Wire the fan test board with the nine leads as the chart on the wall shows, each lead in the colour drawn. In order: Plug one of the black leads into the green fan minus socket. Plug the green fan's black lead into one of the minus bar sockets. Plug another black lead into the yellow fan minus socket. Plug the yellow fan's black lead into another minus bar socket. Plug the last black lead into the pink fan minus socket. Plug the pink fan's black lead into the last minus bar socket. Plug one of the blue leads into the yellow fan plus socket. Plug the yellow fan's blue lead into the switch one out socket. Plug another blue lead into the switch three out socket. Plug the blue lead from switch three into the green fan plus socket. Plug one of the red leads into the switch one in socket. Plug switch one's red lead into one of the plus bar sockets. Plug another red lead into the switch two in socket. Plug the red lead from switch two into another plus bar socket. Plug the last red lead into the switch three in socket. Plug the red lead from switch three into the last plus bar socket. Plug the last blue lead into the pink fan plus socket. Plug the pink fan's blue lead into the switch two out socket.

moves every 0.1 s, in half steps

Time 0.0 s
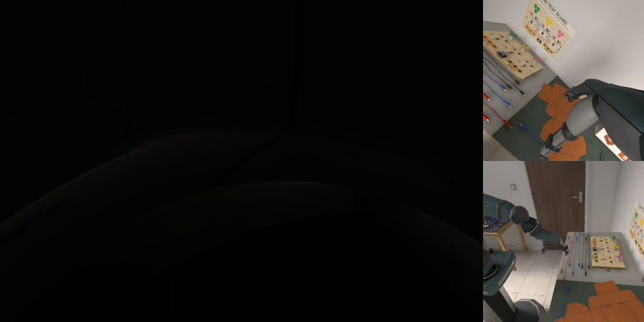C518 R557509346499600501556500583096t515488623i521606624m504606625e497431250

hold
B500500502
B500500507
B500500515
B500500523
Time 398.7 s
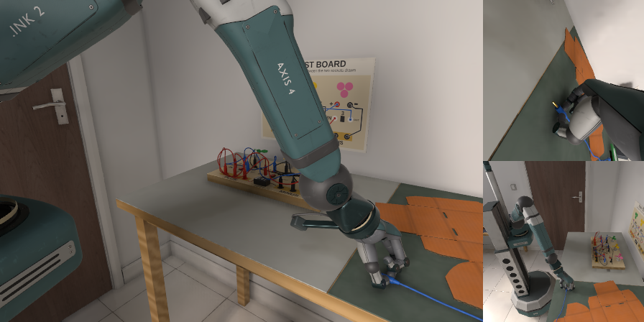C518 R563591354524592470579500562001t518535607i519559608m506543574e485466340

Rt500497500i500499500
Rt500499499i500498499m500500499
R500502500t500502498i500497498m500500497
R500502500502504502500t500504498i500496498
R500500500506508502500i501496498m500500497
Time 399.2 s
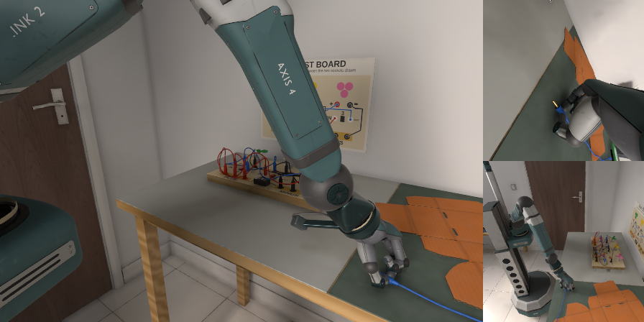C518 R563591354522593471580500561000t518535605i519557607m507543571e485466340

R500500500512514503500m500500497
R500500500518522503500t500503499i501496498m500500497
R500500498522526505500m500500497
R498500498524528505500m500500497
R500500498524528505500m500500497
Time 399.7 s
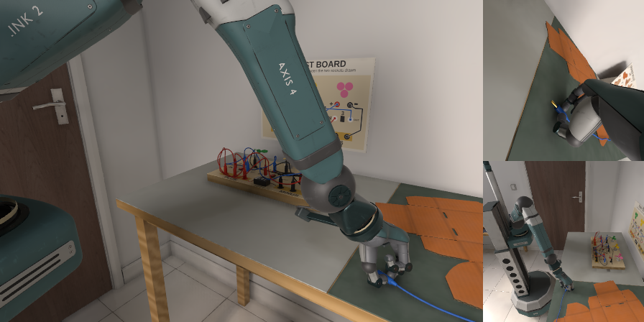C518 R563591354514598484591494542000t518535606i519557607m507544567e485466339

R500502498524528505500
R500502498524528505500m500500497
R498502498524530505500
R498500498524530505500
R500500498524528503500m500501499
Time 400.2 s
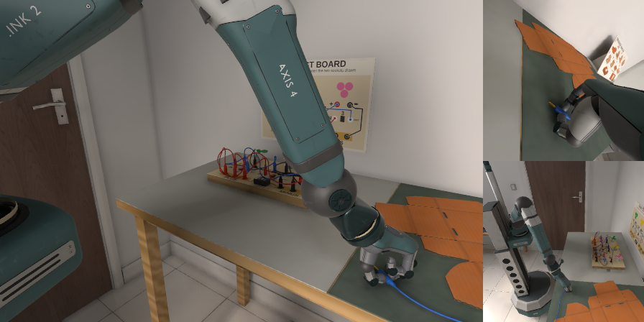C518 R562591354508600503599492515000t518535605i519557607m507544563e485466338

R500500498524528503500
R500502500524530505500
R500502500524530505500
R500502498524528503500t500502500i500497499m500500501
R498500498524528503500t501501500i500498499m500500502
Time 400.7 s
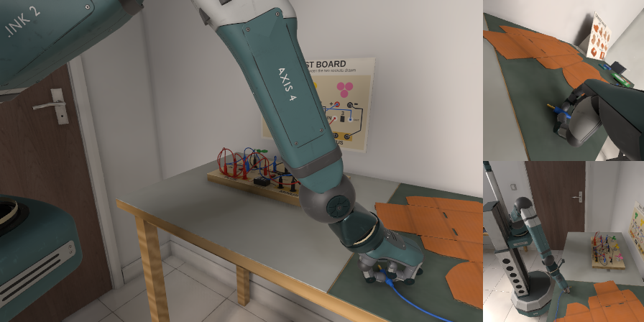C518 R562591355508597523599495487000t517535606i519556607m507545563e486466337

R498502500522526503500m500500503
R498502500518520503500m500500503
R500502500512516503500m500500503
R500500498508510502500
R500500500506506500500
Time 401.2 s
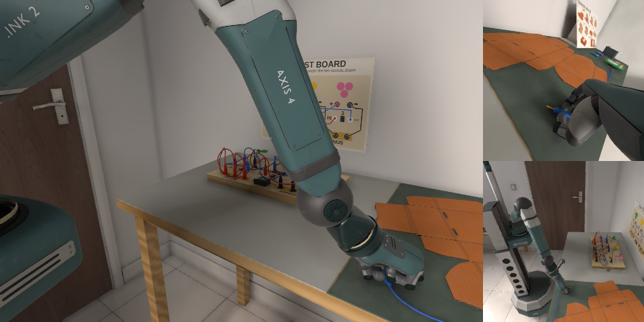C518 R562591355510594534596500472000t518535606i519556607m507544567e486466336

hold
hold
hold
Rt500503499i501496499
R500498500t500506498i501494498m500500499
R500494500m500500497
